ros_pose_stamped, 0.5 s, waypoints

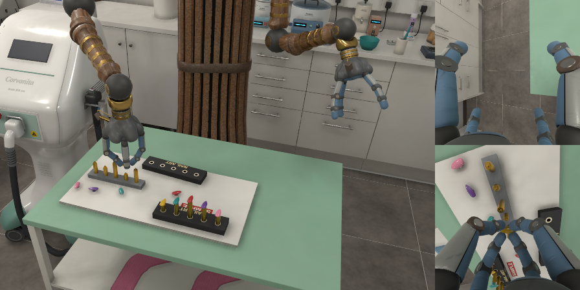R 653 -376 899, 0 0 -100, -14 99 0, 18, tips 0 -20 179, 19 0 178, 0 18 179, -18 0 179. L 624 439 1079, 54 19 -82, 31 -95 -2, 195, tips 0 110 179, 110 0 179, 0 -110 179, -110 0 179. Base. Camera 1797 -212 1721, -83 11 -55, 10 99 4
right_pose: {position: {x: 0.6534, y: -0.3760, z: 0.8988}, orientation: {x: -0.070, y: 0.998, z: 0.001, w: 0.000}}
right_gripper: {position: 0.0179}
right_thumb: {thumb_x: 0.0000, thumb_y: -0.0199, thumb_z: 0.1786}
right_index: {index_x: 0.0187, index_y: -0.0003, index_z: 0.1782}
right_middle: {middle_x: -0.0005, middle_y: 0.0176, middle_z: 0.1787}
right_ring: {ring_x: -0.0184, ring_y: 0.0004, ring_z: 0.1785}
left_pose: {position: {x: 0.6242, y: 0.4386, z: 1.0795}, orientation: {x: -0.942, y: -0.147, z: -0.296, w: 0.057}}
left_gripper: {position: 0.1954}
left_thumb: {thumb_x: 0.0000, thumb_y: 0.1098, thumb_z: 0.1788}
left_index: {index_x: 0.1098, index_y: 0.0000, index_z: 0.1788}
left_middle: {middle_x: 0.0000, middle_y: -0.1098, middle_z: 0.1788}
left_ring: {ring_x: -0.1098, ring_y: 0.0000, ring_z: 0.1788}
base: {forward: 0.0000, left: 0.0000, turn_left: 0.000}

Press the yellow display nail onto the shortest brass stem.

right_pose: {position: {x: 0.6523, y: -0.3828, z: 0.8745}, orientation: {x: -0.086, y: 0.996, z: 0.002, w: -0.001}}
right_gripper: {position: 0.0031}
right_thumb: {thumb_x: 0.0000, thumb_y: -0.0168, thumb_z: 0.1771}
right_index: {index_x: 0.0154, index_y: 0.0004, index_z: 0.1765}
right_middle: {middle_x: -0.0002, middle_y: 0.0139, middle_z: 0.1768}
right_ring: {ring_x: -0.0144, ring_y: -0.0001, ring_z: 0.1766}
left_pose: {position: {x: 0.6248, y: 0.4387, z: 1.0791}, orientation: {x: -0.942, y: -0.147, z: -0.296, w: 0.057}}
left_middle: {middle_x: 0.0000, middle_y: -0.1099, middle_z: 0.1788}
base: {forward: -0.0001, left: -0.0001, turn_left: 0.000}
